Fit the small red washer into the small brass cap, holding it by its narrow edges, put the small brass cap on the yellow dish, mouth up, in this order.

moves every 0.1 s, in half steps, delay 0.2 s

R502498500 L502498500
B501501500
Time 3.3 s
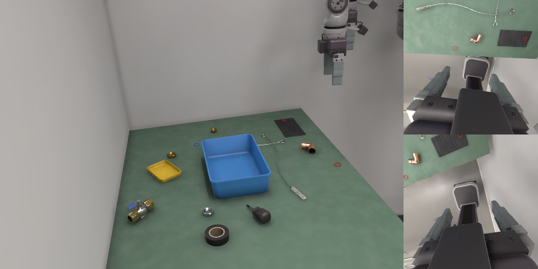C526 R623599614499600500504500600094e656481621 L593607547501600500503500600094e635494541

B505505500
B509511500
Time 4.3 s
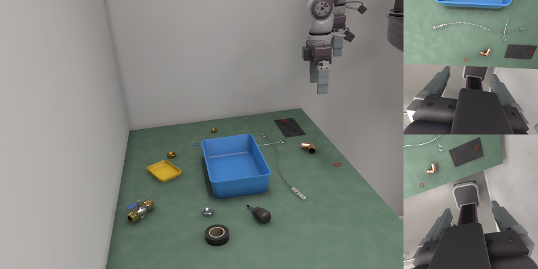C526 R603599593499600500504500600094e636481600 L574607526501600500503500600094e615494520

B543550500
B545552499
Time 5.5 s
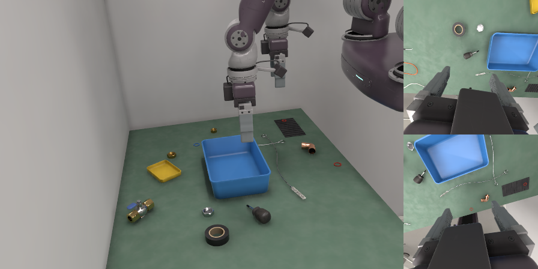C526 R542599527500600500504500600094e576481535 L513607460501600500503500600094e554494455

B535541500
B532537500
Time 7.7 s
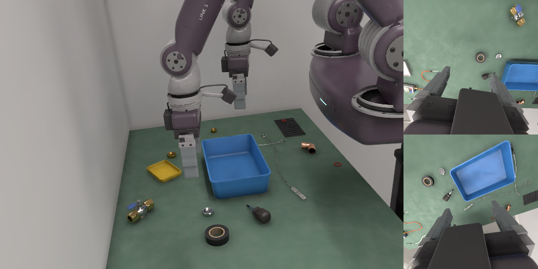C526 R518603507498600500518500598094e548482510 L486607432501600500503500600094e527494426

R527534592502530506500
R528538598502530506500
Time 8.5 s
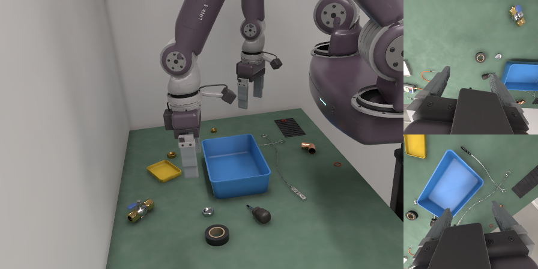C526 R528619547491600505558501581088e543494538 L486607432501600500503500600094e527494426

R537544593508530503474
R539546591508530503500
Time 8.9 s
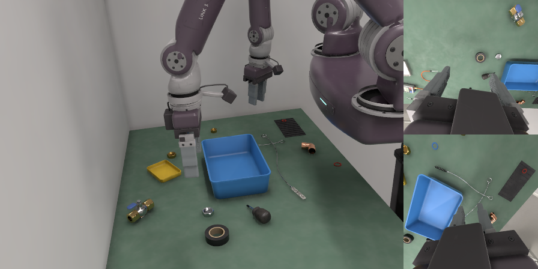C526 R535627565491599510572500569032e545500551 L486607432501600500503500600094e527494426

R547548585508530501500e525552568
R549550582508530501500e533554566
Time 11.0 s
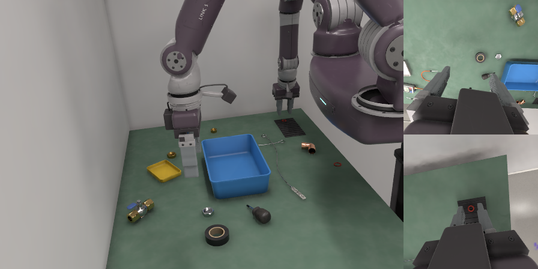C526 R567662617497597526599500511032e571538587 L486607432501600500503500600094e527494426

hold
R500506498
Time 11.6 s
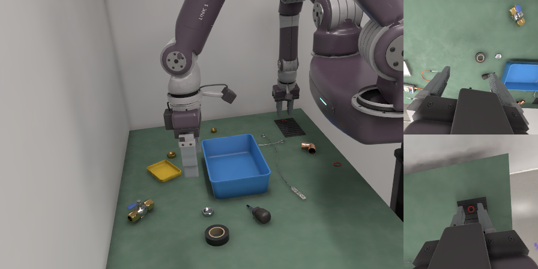C526 R567664617497597525599500511032e571540587 L486607432501600500503500600094e527494426

R500516498
R500510498
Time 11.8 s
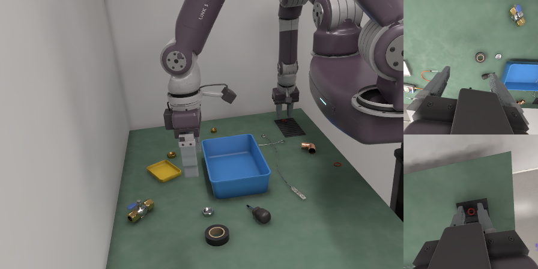C526 R567668617497597526599500510032e571544588 L486607432501600500503500600094e527494426

R502506498
R502502500
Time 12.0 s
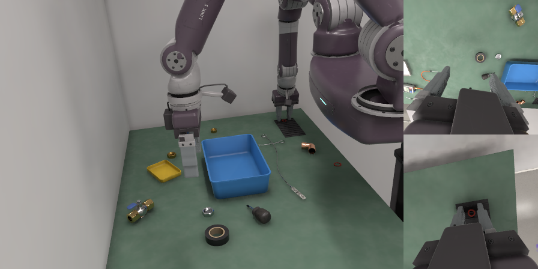C526 R566669617497597526599500510031e570546588 L486607432501600500503500600094e527494426

hold
hold
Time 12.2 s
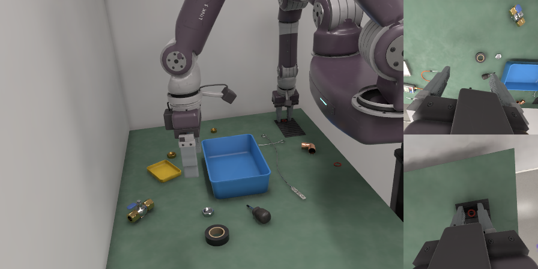C526 R566669617497596526599500510032e570546588 L486607432501600500503500600094e527494426

hold
R502500500500500500497
hold
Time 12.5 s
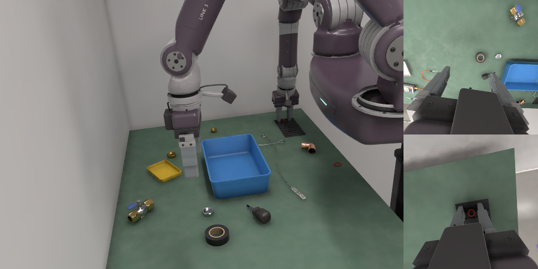C526 R566669617497597526599500510032e571546588 L486607432501600500503500600094e527494426

R502500500500500500497
hold
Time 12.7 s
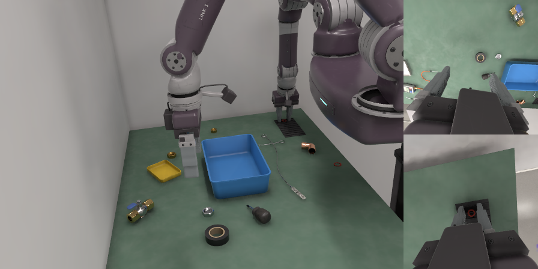C526 R567669617497597526599500510029e571546588 L486607432501600500503500600094e527494426

R502500500502500500497
hold
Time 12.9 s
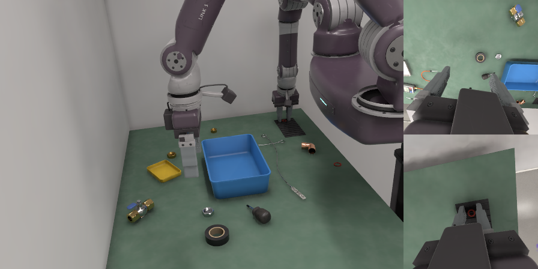C526 R566669617497597526599500510026e571546588 L486607432501600500503500600094e527494426

R502500500500500500497
hold
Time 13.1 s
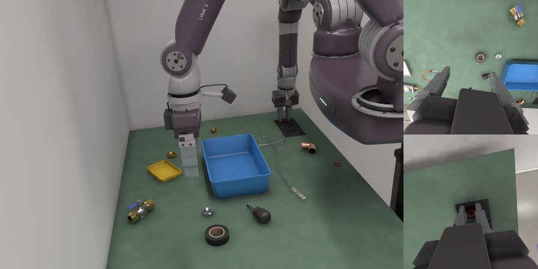C526 R566669617497596526599500510023e571546588 L486607432501600500503500600094e527494426

R502500498500500500497
hold
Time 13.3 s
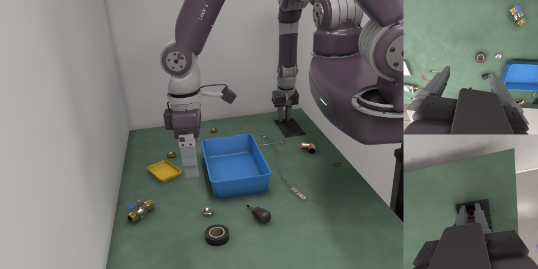C526 R566669617497597526599500510020e571546588 L486607432501600500503500600094e527494426

R500500500500500500497
hold
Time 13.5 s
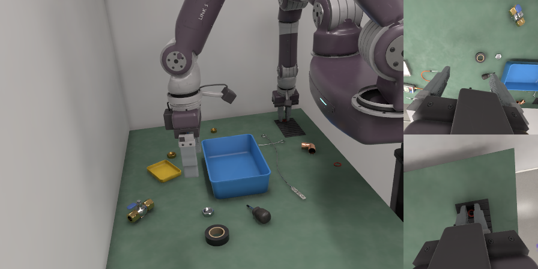C526 R567669617497597526599500510018e571546588 L486607432501600500503500600094e527494426

hold
R502500500502500500496
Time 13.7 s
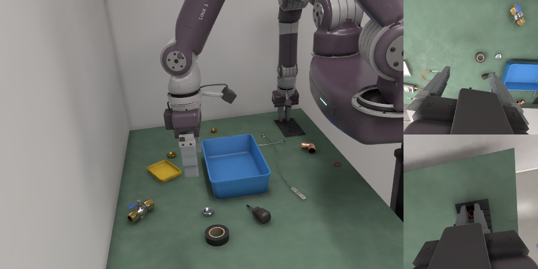C526 R567669617497597526599500510018e571546588 L486607432501600500503500600094e527494426

R502500500502500500508
hold
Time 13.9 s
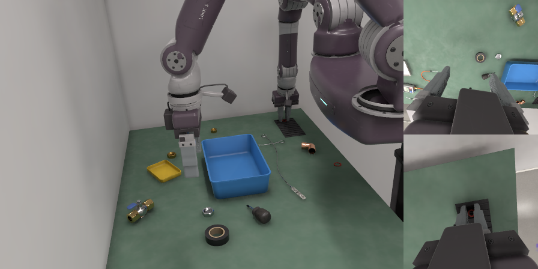C526 R567669617497597526599500510018e570546588 L486607432501600500503500600094e527494426

hold
hold
hold
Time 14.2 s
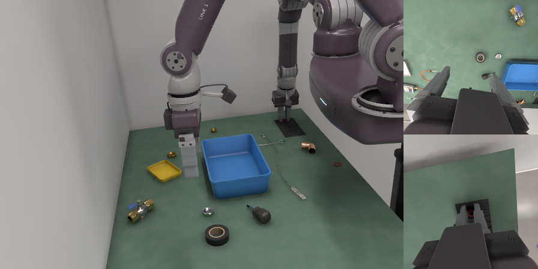C526 R567669617497597526599500510018e571546588 L486607432501600500503500600094e527494426

R500486500
R500470500
R496452496500494500500
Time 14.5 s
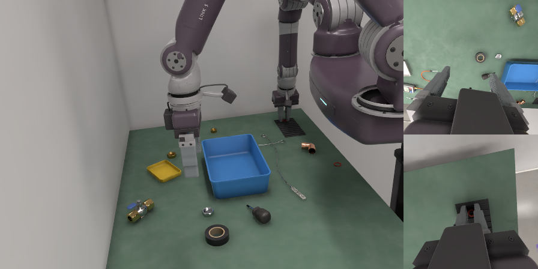C526 R567669617497597526599500510018e570546588 L486607432501600500503500600094e527494426

R485442493500486498500
R457446491500478498500
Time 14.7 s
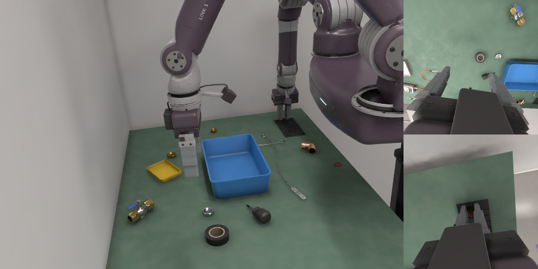C526 R566666618498596526599500510018e570543587 L486607432501600500503500600094e527494426

R429458490500474500500
R409478485498472500500
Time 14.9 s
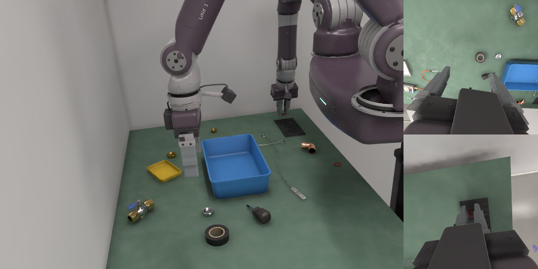C526 R565660617497596527599499515018e569537586 L486607432501600500503500600094e527494426

R398494484498472500500
R394502484500470502500
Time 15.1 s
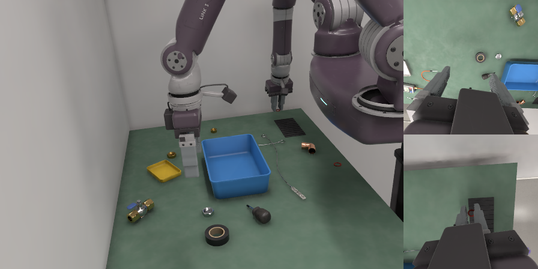C526 R558656616495596526597499524018e565533585 L486607432501600500503500600094e527494426

R394502484500470502500
R394502484500470502500
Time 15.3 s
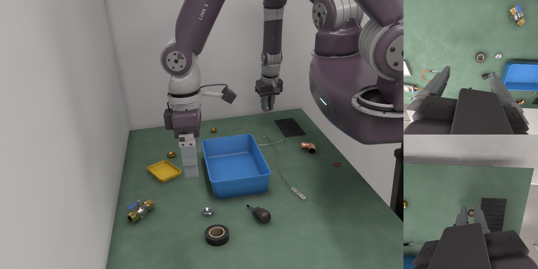C526 R544655614492597525593498537018e554533581 L486607432501600500503500600094e527494426

R394502482500470502500
R392502482500470502500
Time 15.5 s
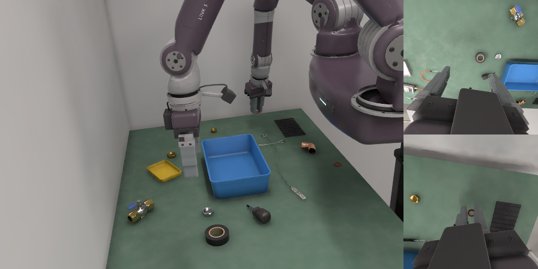C526 R536656613490597524590498545018e551534580 L486607432501600500503500600094e527494426

R392502484500472500500
R398502484500472500500
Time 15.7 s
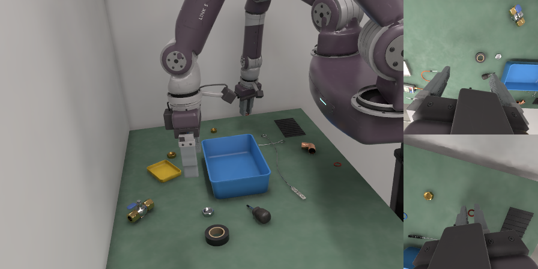C526 R522656611486597522583499556018e542537576 L486607432501600500503500600094e527494426

R406500483500470502500
R423498484498470504500
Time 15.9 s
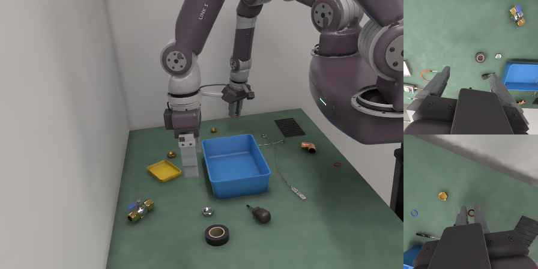C526 R514657610485597521578499563018e539538575 L486607432501600500503500600094e527494426

R439498487498472504500
R457498491500476502500
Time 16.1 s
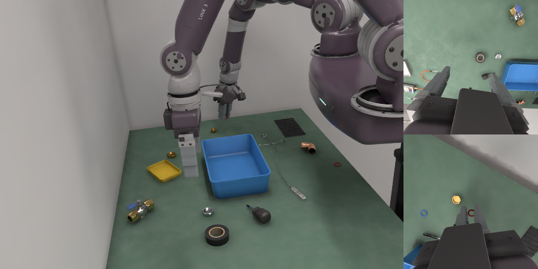C526 R503657609483597519571499571018e535540572 L486607432501600500503500600094e527494426

R473500494500482502500
R488498497500490502500
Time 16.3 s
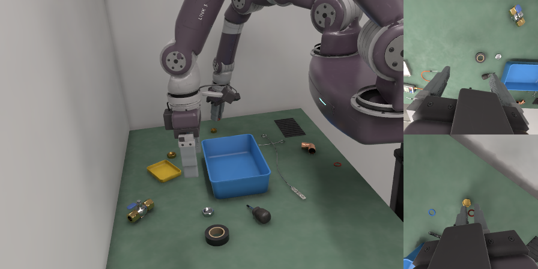C526 R496657607480597516563500578018e533543570 L486607432501600500503500600094e527494426

hold
hold
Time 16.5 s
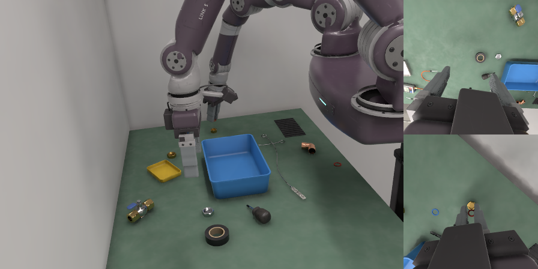C526 R493657607479597515557500582018e532544570 L486607432501600500503500600094e527494426

hold
hold
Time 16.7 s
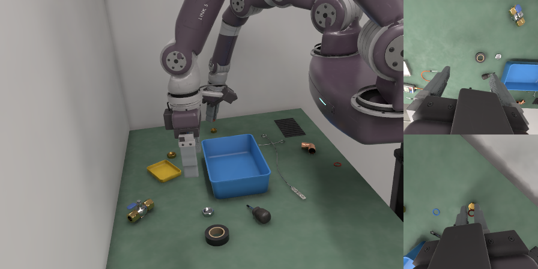C526 R493657607478596515556500583018e532544570 L486607432501600500503500600094e527494426

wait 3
R502506500
R502516502
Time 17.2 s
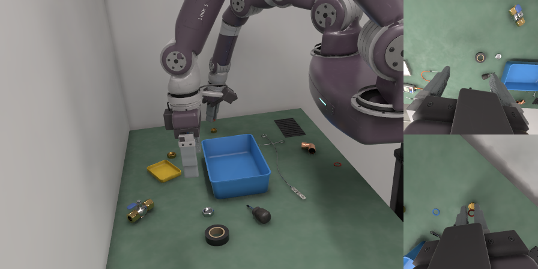C526 R493657607478596515556500583018e532544570 L486607432501600500503500600094e527494426

R502522502500498500500
R500524502
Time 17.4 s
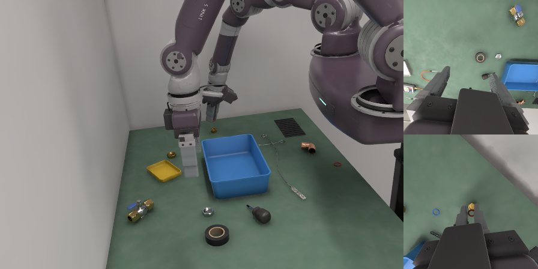C526 R493658607478596515556500583018e532545570 L486607432501600500503500600094e527494426

R500524500502496500500
R502522500
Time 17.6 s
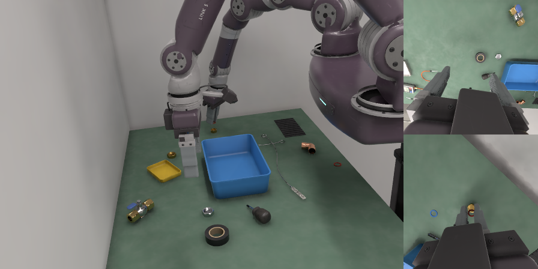C526 R493661607478597514556500583018e532548570 L486607432501600500503500600094e527494426

R502516498500498500500
R502512498500498500500
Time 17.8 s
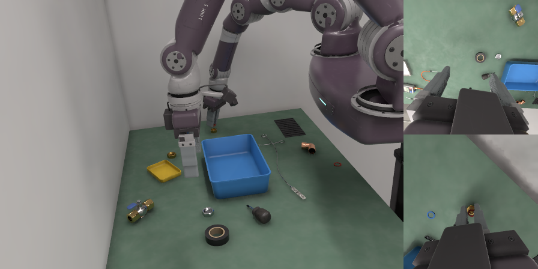C526 R493664608478597514554500584018e532552570 L486607432501600500503500600094e527494426

R502508498
R502504498500498502500
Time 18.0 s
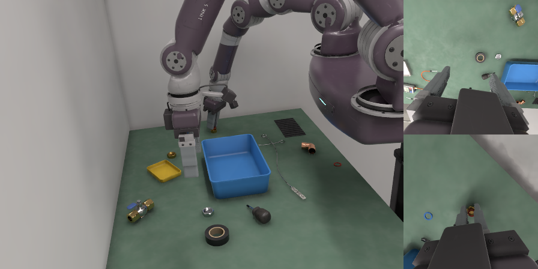C526 R493666608478597514554500584018e532553570 L486607432501600500503500600094e527494426

hold
hold
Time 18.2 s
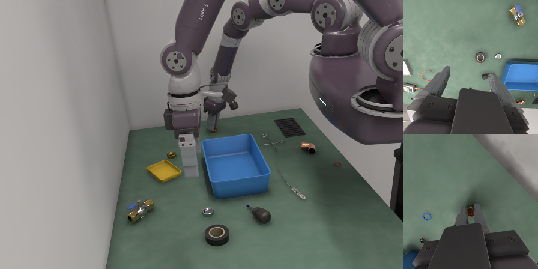C526 R493667608478597514553500585018e532555570 L486607432501600500503500600094e527494426

hold
hold
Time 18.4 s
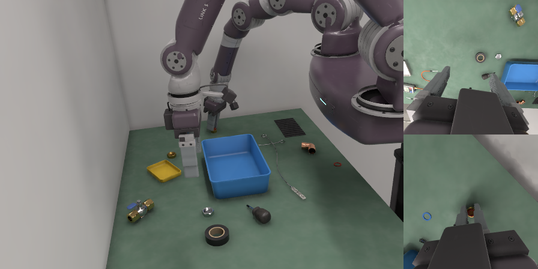C526 R493667608478596514553500585018e532555570 L486607432501600500503500600094e527494426

R500500496500500500520
hold
hold
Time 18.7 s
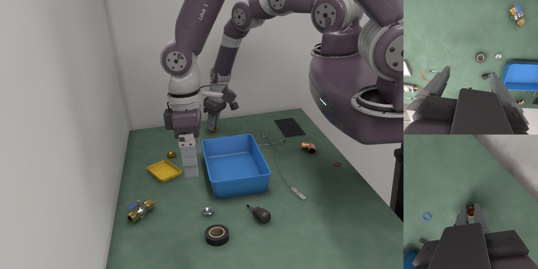C526 R493667608478597514553500585018e532555570 L486607432501600500503500600094e527494426

hold
hold
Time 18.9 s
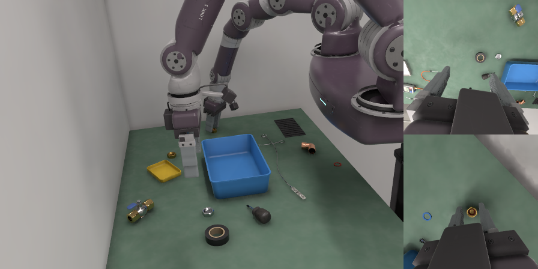C526 R492668607478597514553500585038e532555570 L486607432501600500503500600094e527494426

hold
hold
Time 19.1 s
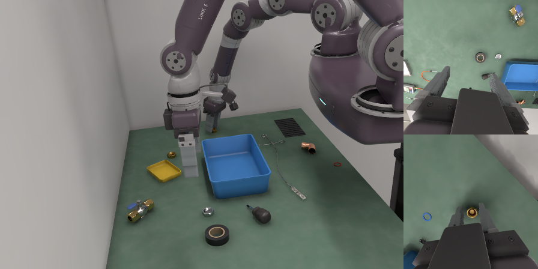C526 R492668607478597514553500585038e532555570 L486607432501600500503500600094e527494426

R506502498500498500500
R508506497
R508506495500496500500
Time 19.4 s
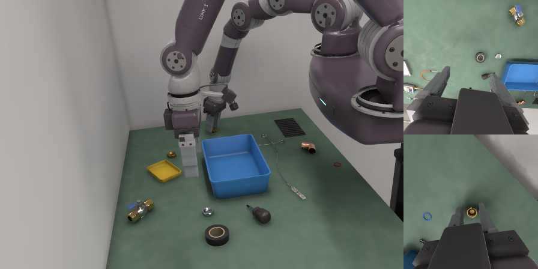C526 R493668607478597513552500585038e532555570 L486607432501600500503500600094e527494426

R506504496
hold
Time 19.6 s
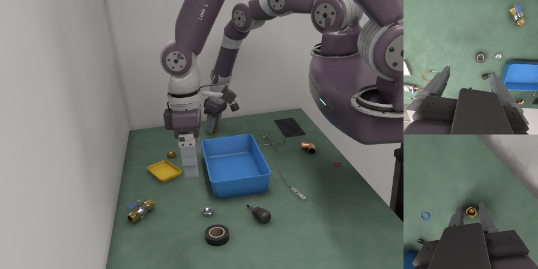C526 R493669607478597513551500586038e532556570 L486607432501600500503500600094e527494426

hold
R502498498502500500495
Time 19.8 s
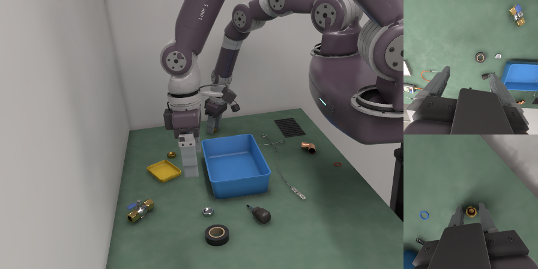C526 R493669607478597513551500586038e533556570 L486607432501600500503500600094e527494426

hold
R502496498500500500495
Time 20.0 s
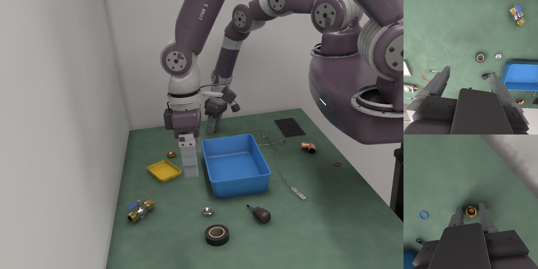C526 R493669607478597513551500586038e533556570 L486607432501600500503500600094e527494426

hold
R502496500500500500495
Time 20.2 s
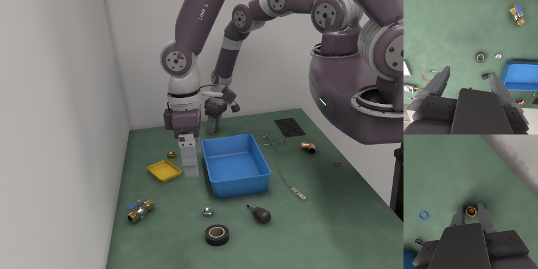C526 R493669607478597514551499586028e532556570 L486607432501600500503500600094e527494426

hold
R502498498500500500495
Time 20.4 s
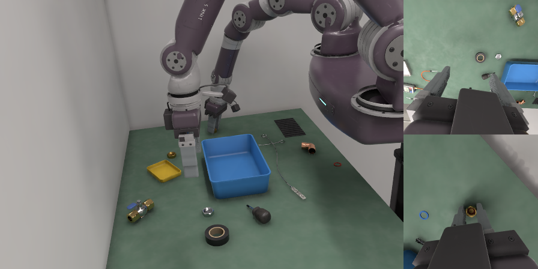C526 R493669607478597513551500586023e532556570 L486607432501600500503500600094e527494426

hold
hold
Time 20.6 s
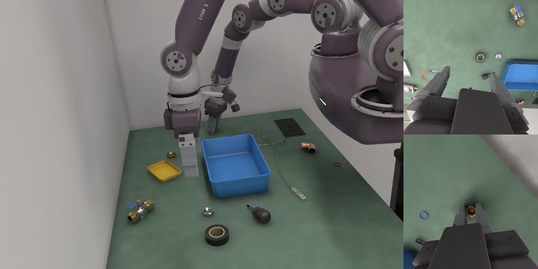C526 R493669607478597513551500586024e532556570 L486607432501600500503500600094e527494426

hold
R502484498
R502468498
R498450494500494500500
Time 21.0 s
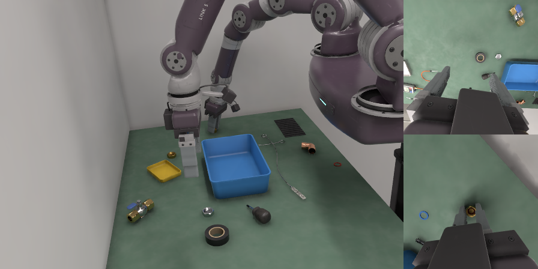C526 R494669607478597513551500586023e532555570 L486607432501600500503500600094e527494426

R495442482500488500500
R479446458500484500500
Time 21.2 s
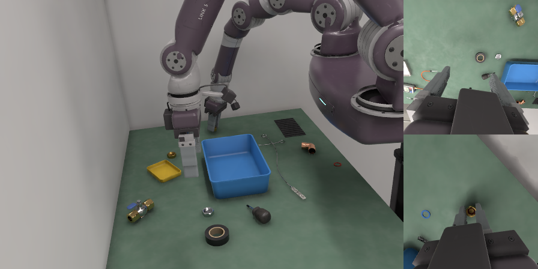C526 R493666607478597514551500586023e532553570 L486607432501600500503500600094e527494426

R465460433500480500500
R455480417500478500500
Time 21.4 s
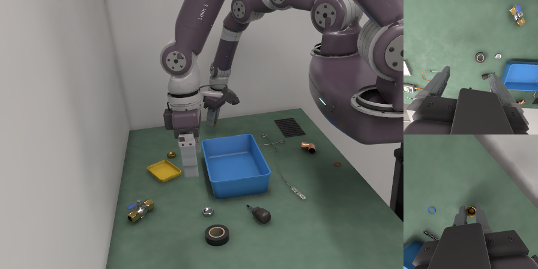C526 R492659605477596513546499589023e531544568 L486607432501600500503500600094e527494426

R449496410498478500500
R448506406498478500500
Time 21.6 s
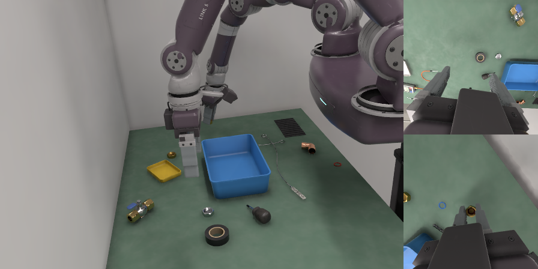C526 R489656599476596512541499591023e530542566 L486607432501600500503500600094e527494426

R449506408498476500500
R449504408500476502500
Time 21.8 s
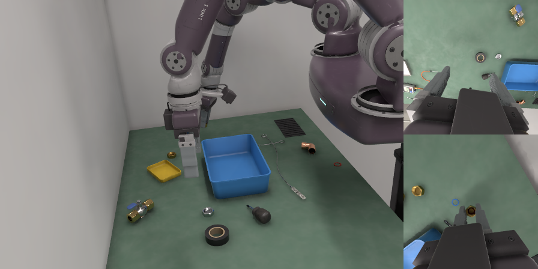C526 R482656587476597509532499595023e524542558 L486607432501600500503500600094e527494426

R446504406500478502500
R448504406498478500500
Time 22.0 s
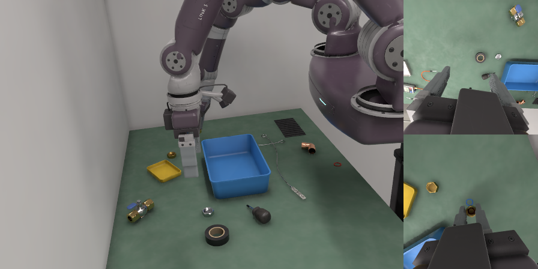C526 R478657580476597507525499597023e522542555 L486607432501600500503500600094e527494426

R448506406498478500500
R447506408500478502500
